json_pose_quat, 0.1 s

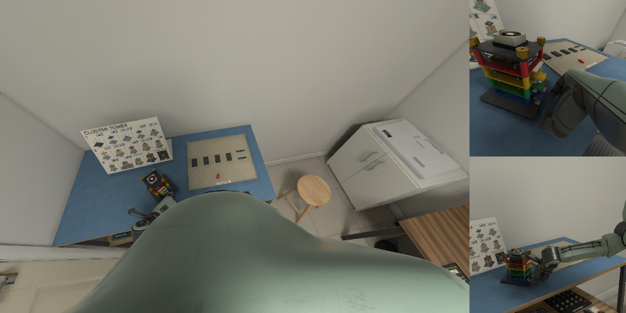R 431 328 19, 39 28 -88, 58 -82 0, 8, tips 22 37 128, 24 76 131, 8 53 89, -13 48 79. Base. Camera 97 -14 941, 52 -11 -85, -20 -98 0
{"arm": {"position": [0.431, 0.328, 0.019], "rotation": [0.076, -0.925, -0.292, -0.232], "gripper": 0.008, "thumb": [0.022, 0.037, 0.128], "index": [0.024, 0.076, 0.131], "middle": [0.008, 0.053, 0.089], "ring": [-0.013, 0.048, 0.079]}, "base": [0.000, 0.000, 0.000]}

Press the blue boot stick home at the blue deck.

{"arm": {"gripper": 0.009, "index": [0.023, 0.077, 0.130], "middle": [0.008, 0.052, 0.089]}}
